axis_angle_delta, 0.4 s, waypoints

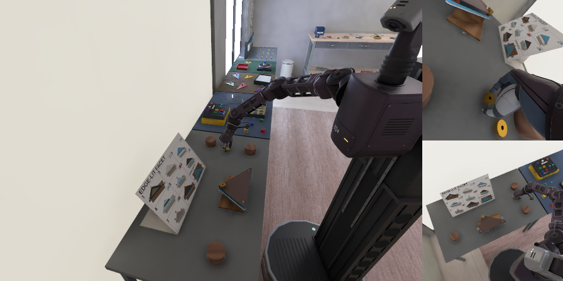R 463 -378 758, 0 0 -100, 64 77 0, 16, tips 13 19 105, 13 59 106, 6 36 62, -8 34 56, -18 33 50. Base. Camera 526 560 1501, 2 -81 -59, -100 -1 -3

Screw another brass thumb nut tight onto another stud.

position: 0.0 0.0 0.0; gripper: 0.6; thumb: 0.0 0.7 0.0; index: 0.0 -0.9 0.0; middle: 0.0 0.0 0.0; little: 0.0 0.0 0.0
base: 0.0 0.0 0.0
